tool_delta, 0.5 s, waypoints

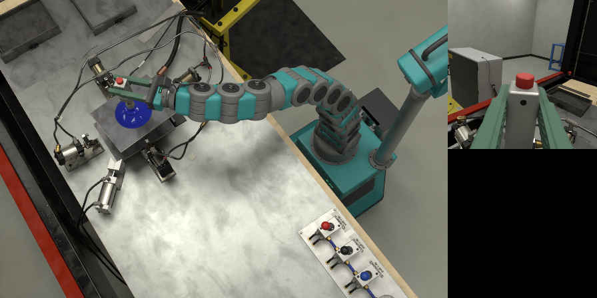R -331 1232 717, -97 3 26, 26 0 97, 30. Camera 2370, -4 92 39, 100 4 0

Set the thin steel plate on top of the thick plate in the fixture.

R443507532491499501470
